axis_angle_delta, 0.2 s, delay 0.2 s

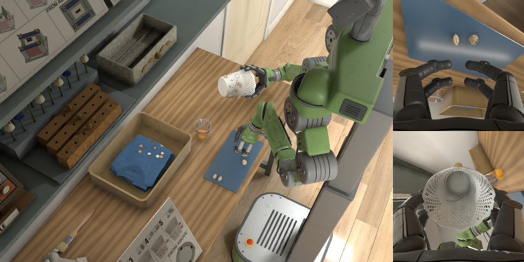R 437 -246 162, 57 81 14, -33 38 -86, 112, tips 18 -65 147, 18 64 147, -18 64 147, -18 -62 147. L 322 43 78, 29 13 -95, -38 92 1, 22, tips 18 19 131, 18 -19 131, -18 -19 131, -18 19 131. Base. Camera -22 1138 1606, 28 -55 -78, -87 -49 3

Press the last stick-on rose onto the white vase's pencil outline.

right position: 0.0 0.0 0.0; rotation: 0.58 -0.79 -0.18 0.2; gripper: 9.7; thumb: 0.0 2.6 0.3; index: 0.2 -4.2 0.1; middle: 0.2 -4.3 0.1; ring: 0.2 3.6 0.1
left position: -2.4 2.7 -3.9; rotation: 0.06 -0.42 0.91 3.9; gripper: 2.2; thumb: 0.0 0.0 0.0; index: 0.0 0.0 0.0; middle: 0.0 0.0 0.0; ring: 0.0 0.0 0.0
base: 0.0 0.0 0.0
